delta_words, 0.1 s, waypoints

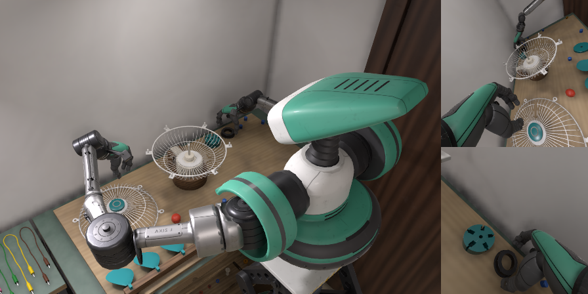R 74 1105 1367, -1 100 0, -76 -1 65, 74, tips 14 2 124, 23 91 125, 6 92 125, -10 40 66, -22 39 60. L -279 925 909, 0 100 -1, -35 -1 -94, 26, tips 15 -26 124, 24 -67 125, 6 -67 125, -10 -40 66, -21 -39 59. Base. Camera 1159, 2 67 75, 100 -4 0

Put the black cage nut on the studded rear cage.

R left 1 tipaway 0 close 1t500501500i500500500m500499500r500500500l500500500 L right 0 tipaway 0 open 1t500499500m500500500r500500500l500500499 B500500500
